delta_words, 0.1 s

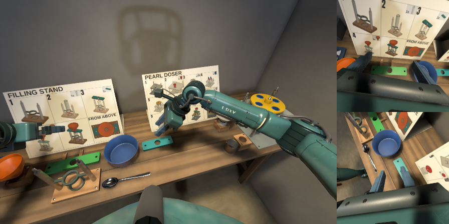R -39 408 360, -57 82 2, -2 -4 100, 42. L -422 353 298, -11 71 69, 99 1 15, 110. Base. Camera 578, 0 67 74, 100 0 0

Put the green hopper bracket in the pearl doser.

R left 38 down 17 near 13 ccw 10 L right 0 B500500500
